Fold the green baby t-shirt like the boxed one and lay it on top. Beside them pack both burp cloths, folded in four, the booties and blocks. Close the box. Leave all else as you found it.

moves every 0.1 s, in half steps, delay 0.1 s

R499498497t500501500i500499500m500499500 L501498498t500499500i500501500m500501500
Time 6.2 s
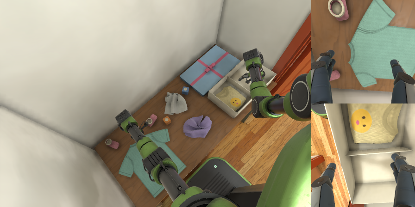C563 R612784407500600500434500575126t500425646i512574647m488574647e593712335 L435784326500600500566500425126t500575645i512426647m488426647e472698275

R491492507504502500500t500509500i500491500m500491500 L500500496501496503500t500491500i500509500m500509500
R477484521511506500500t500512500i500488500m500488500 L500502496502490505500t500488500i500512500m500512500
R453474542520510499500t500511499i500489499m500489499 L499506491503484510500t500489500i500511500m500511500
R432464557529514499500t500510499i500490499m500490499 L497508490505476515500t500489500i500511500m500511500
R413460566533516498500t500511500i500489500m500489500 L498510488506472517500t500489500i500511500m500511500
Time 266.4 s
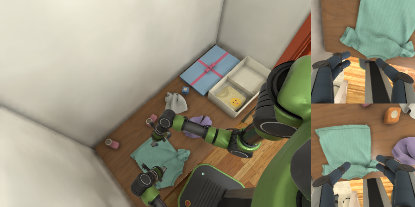C563 R465771320500600500578500563060t500461646i512539646m488538647e560715296 L461774269497600496569505572060t500539646i512462647m488462647e509714194

R395464517 L545456546504510498500
R400470513 L543460542504510498500
R416478509501502498500 L538466536502508497500
R434484505 L531474528502506497500
R455488504 L522482521
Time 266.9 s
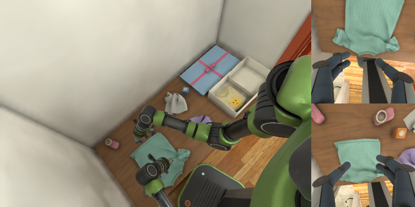C563 R443765323501600500578499563060t500461646i512539646m488538647e539712304 L470765278498600498574503567060t500539646i512462647m488462647e507715195

hold
L506496505
R501498498
hold
hold
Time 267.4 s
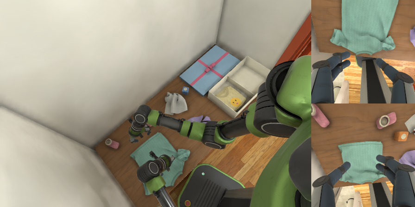C563 R439763324501600501578499562060t500461646i512539646m488538647e534710306 L472764280499600499574502567060t500539646i512462647m488462647e506715196

R501500498
hold
R501502498 L501502498
R501510498e500512500 L501510498e499512502
R503524500e500526500 L501524498e499526502
R503540500e500542500 L501540498e499542502
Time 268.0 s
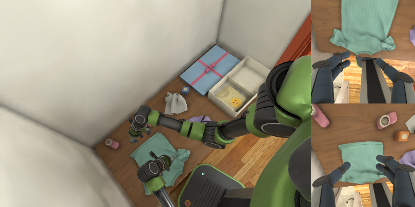C563 R439765324501600501578499562060t500461646i512539646m488538647e534710305 L472765280499600499574502567060t500539646i512462647m488462647e506715196

R503552500e500550500 L503552500e500550500
R501564498e500554500 L503564500e500554500
R501562498e500554500 L503562500e500554500
R501556498e500554500 L501558498e500554500
R501550498e500554500 L501552498e499554502
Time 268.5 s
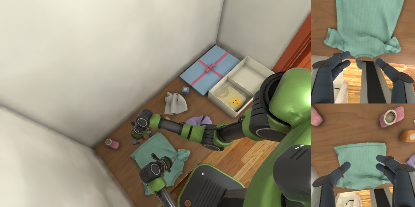C563 R439777324501600501578499562060t500461646i512539646m488538647e534721305 L472777280499600499574502567060t500539646i512462647m488462647e506725196

R501554498e500554500 L501554498e499554502
R503554500e500554500 L501554498e499554502
R503554500e500554500 L501554498e499554502
R502550501e500554500 L503552500e499554502
R500550500e500554500 L503552500e499554502
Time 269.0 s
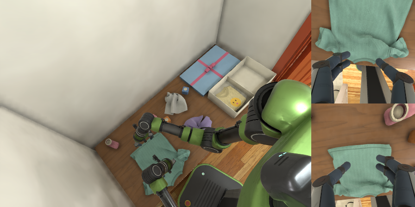C563 R439789324501600501578499562060t500461646i512539646m488538647e534732305 L472789280499600499574502567060t500539646i512462647m488462647e506737196

R500552500e499554502 L503552500e499554502
R501552498e500554500 L501552498e499554502
R501552498e500554500 L501552498e499554502
R501544498e500554500 L501546498e499554502
R501534498e500548500 L501534498e498548503
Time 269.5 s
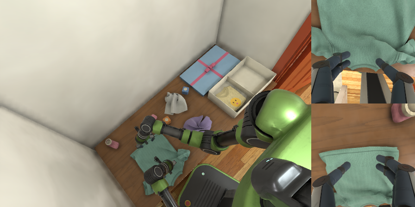C563 R439800324501600501578499562060t500461646i512539646m488538647e534744305 L472800280499600499574502567060t500539646i512462647m488462647e506748196

Re500530500 L500518500e498532503
hold
R503502500
L503502500
hold
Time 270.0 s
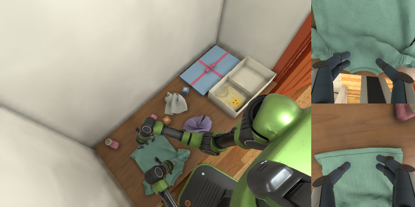C563 R439803324501600501578499562060t500461646i512539646m488538647e534750305 L472803280499600499574502567060t500539646i512462647m488462647e505755196

hold
hold
R498510499 L508510496
R500520497 L515520494
R498528496 L522530491
R498530496500500503500 L520530493
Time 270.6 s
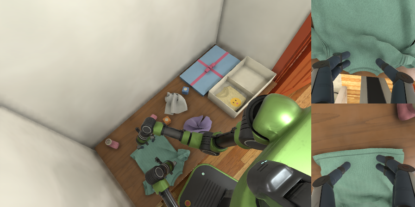C563 R439805324501600501578499562060t500461646i512539646m488538647e533750306 L473805280499600499574502567060t500539646i512462647m488462647e506755195

L516522495
R501510498
hold
hold
hold
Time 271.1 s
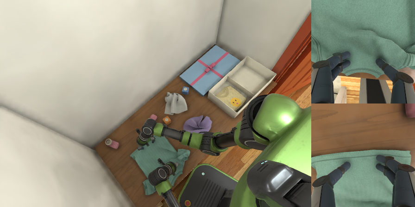C563 R438809323500600501578499562060t500461646i512539646m488538647e534750305 L476809279499600499574502567060t500539646i512462647m488462647e507754193

hold
R501500498 L501500498
R501502498 L501502498
hold
L501502498
R502500501 L500502500
R502502501
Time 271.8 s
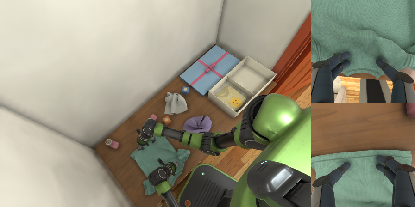C563 R438810323500600501578499562060t500461646i512539646m488538647e534750305 L476810279499600499574502567060t500539646i512462647m488462647e507754193

L502502501
R501500498
hold
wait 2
R499500502 L501500498501502498500
R496500505 L501500498501504498500
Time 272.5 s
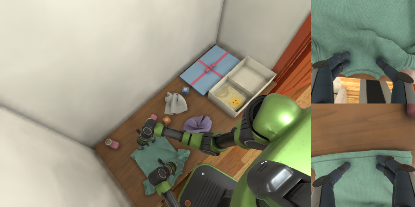C563 R438810323500600501578499562060t500461646i512539646m488538647e534750305 L476810279499600499574502567060t500539646i512462647m488462647e507754193

R493502510500498500500 L500502500500506500500
R488502513 L500502500500506500500
R485504516500496500500 L500500500500508500500
R482502517 L500500500500508500500
R484504518500496500500 L499500502500508500500
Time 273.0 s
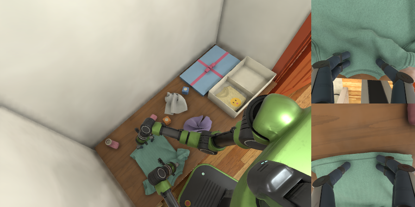C563 R436811326500600501577499564060t500461646i512539646m488538647e531749307 L476810279500600499577501563060t500539646i512462647m488462647e507754194

R484502518 L500502503500508500500
R484502518500496500500i500499501 L500500503500508500500
R485502516 L500500503502508501500
R486502515m500501500 L500502500500506500500
R492502511500498500500 L500502500500506500500
